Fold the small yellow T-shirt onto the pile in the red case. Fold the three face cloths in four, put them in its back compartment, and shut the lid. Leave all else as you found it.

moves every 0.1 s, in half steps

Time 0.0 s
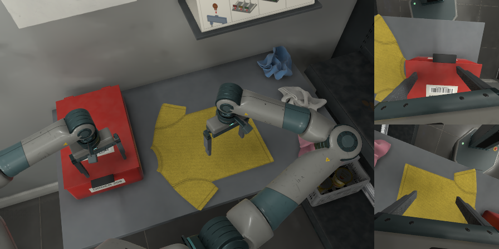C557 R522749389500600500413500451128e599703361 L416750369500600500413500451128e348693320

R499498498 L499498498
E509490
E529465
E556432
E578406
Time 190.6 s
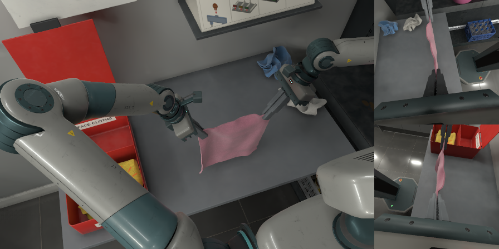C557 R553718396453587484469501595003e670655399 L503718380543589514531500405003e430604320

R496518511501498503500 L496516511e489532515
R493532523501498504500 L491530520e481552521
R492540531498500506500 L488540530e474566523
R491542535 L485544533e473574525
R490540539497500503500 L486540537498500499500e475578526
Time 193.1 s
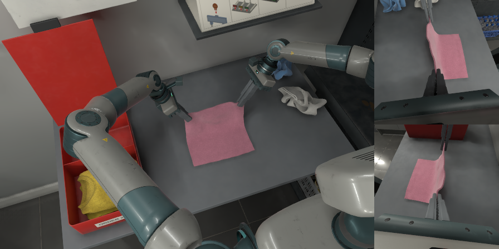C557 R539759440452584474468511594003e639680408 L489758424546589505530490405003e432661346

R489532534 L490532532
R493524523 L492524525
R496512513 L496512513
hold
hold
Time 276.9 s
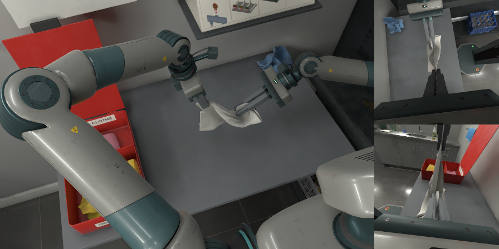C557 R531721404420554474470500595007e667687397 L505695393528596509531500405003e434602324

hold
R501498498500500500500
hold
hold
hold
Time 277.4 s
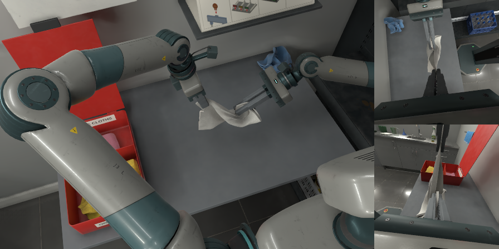C557 R531720404419552474470501595007e667688396 L504694393528595509531500405003e434602324

hold
hold
R501498498500500500500
hold
L499490497
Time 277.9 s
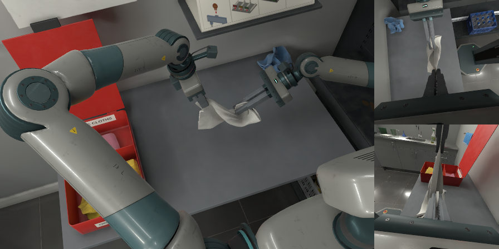C557 R530719404418551474471501596007e667688396 L504694393528595509531500405003e434602324

hold
R503504497
R503504497501498496528
hold
hold
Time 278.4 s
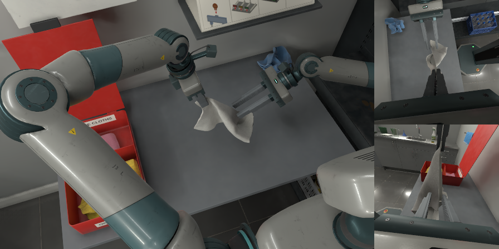C557 R531720404418552474470501595035e667688396 L504693393529595510531500405003e434602323

hold
hold
hold
hold
hold
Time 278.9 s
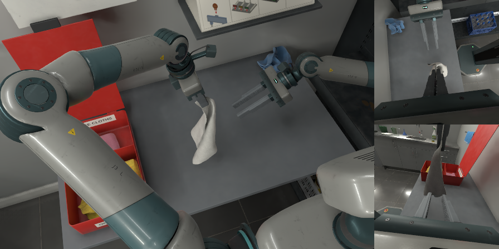C557 R531720404419552474470501595035e667688396 L504693393529595510531500405003e433602323

R499498497
R497498497
hold
hold
hold
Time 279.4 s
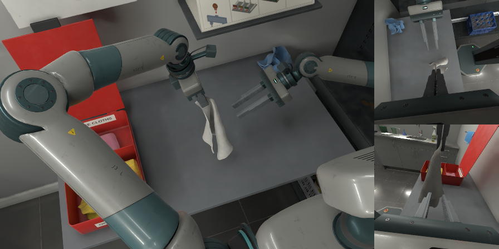C557 R530720404419552474470501595035e666688397 L504693393529595510531500405003e433602323

hold
hold
R518516497503500497500
R538532500504500495503
R557538506503500499500 L501498498
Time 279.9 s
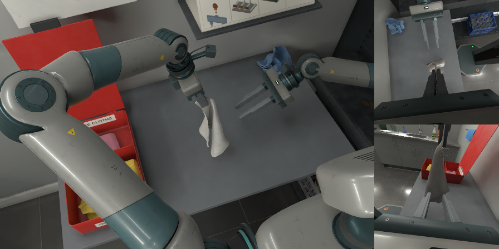C557 R533722404420554475470500595037e668688396 L504693393529595510531500405003e433602323

R563532512499498504500
R564524516496498511500
R562522518494500517500
R554526515493500521500
R542530512493500523503
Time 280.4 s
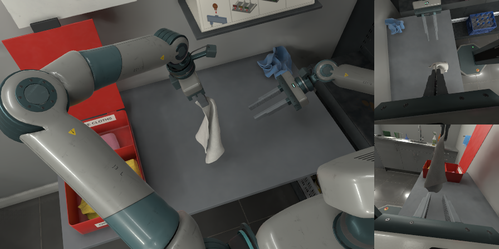C557 R547729408415545473469500595038e679694387 L504693393529595510531500405003e433602323

R529540507492500525500
R520550504491500527500
R510550501493500523500
R504540499496500520500
R501522498
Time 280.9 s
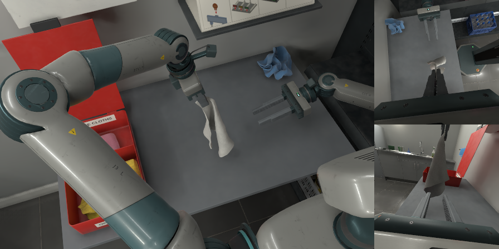C557 R551739409409528470469500595041e680707379 L504693393529595510531500405003e433602323

R499510497
hold
hold
hold
hold
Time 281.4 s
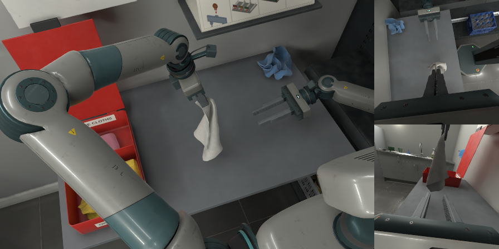C557 R550740409408527471469499595041e680709378 L504693393529595510531500405003e433602323

hold
hold
hold
hold
hold
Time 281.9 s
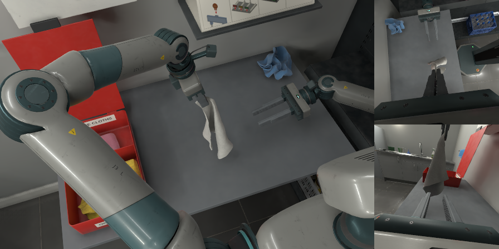C557 R550740409408527471469499595041e680709378 L504693393529595510531500405003e433602323

hold
hold
hold
hold
hold
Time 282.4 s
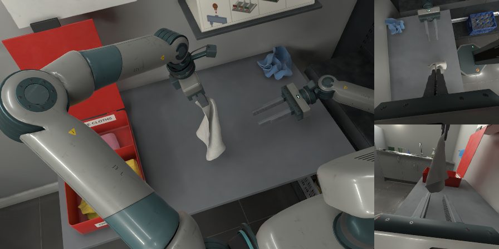C557 R550740409408527471469499595041e680709378 L504693393529595510531500405003e433602323

hold
hold
hold
hold
hold
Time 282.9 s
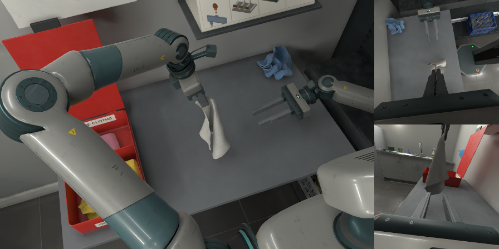C557 R550740409408527471469499595041e680709378 L504693393529595510531500405003e433602323

hold
hold
hold
hold
hold
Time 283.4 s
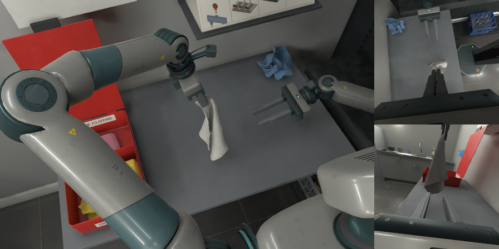C557 R550740409408527471469499595041e680709378 L504693393529595510531500405003e433602323

hold
hold
hold
hold
hold
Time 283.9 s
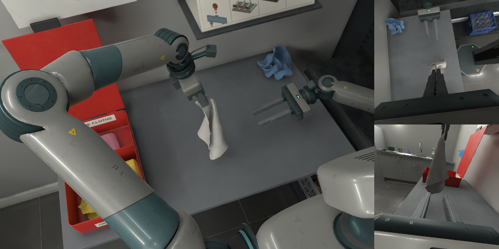C557 R550740409408527471469499595041e680709378 L504693393529595510531500405003e433602323

hold
hold
hold
hold
hold
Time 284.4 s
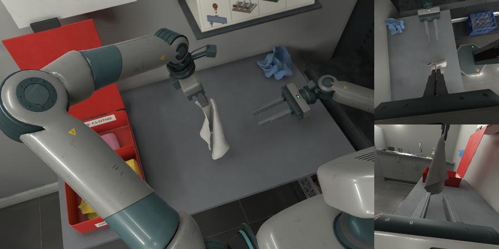C557 R550740409408527471469499595041e680709378 L504693393529595510531500405003e433602323

hold
hold
hold
hold
hold
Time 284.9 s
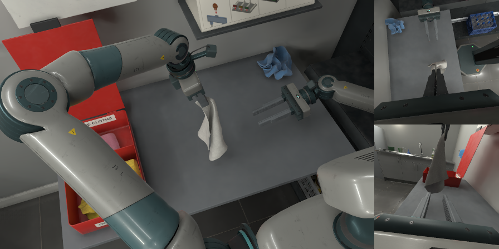C557 R550740409408527471469499595041e680709378 L504693393529595510531500405003e433602323

hold
hold
hold
hold
hold
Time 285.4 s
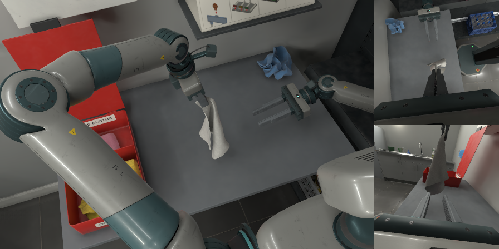C557 R550740409408527471469499595041e680709378 L504693393529595510531500405003e433602323

hold
hold
hold
hold
hold
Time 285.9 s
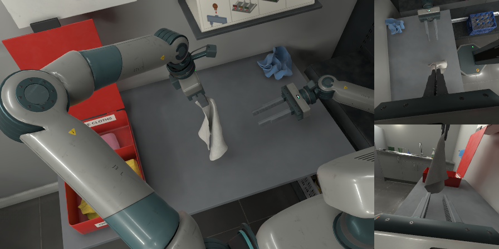C557 R550740409408527471469499595041e680709378 L504693393529595510531500405003e433602323

hold
hold
hold
hold
hold
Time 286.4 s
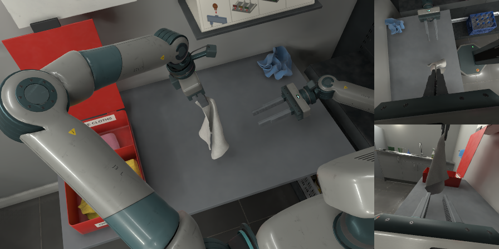C557 R550740409408527471469499595041e680709378 L504693393529595510531500405003e433602323

hold
hold
hold
hold
hold
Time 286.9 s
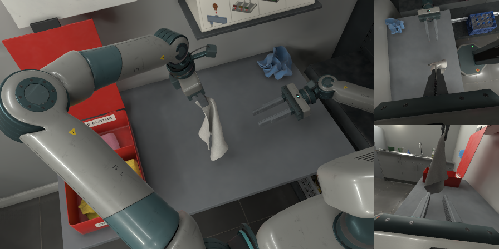C557 R550740409408527471469499595041e680709378 L504693393529595510531500405003e433602323

hold
hold
hold
hold
hold
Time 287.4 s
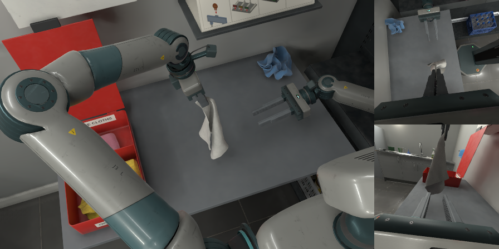C557 R550740409408527471469499595041e680709378 L504693393529595510531500405003e433602323

hold
hold
hold
hold
hold
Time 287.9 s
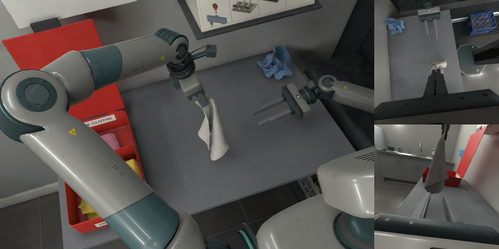C557 R550740409408527471469499595041e680709378 L504693393529595510531500405003e433602323

hold
hold
hold
hold
hold
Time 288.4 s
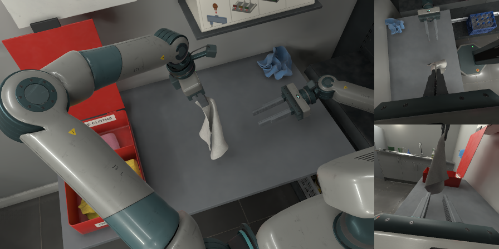C557 R550740409408527471469499595041e680709378 L504693393529595510531500405003e433602323

hold
hold
hold
hold
hold
hold
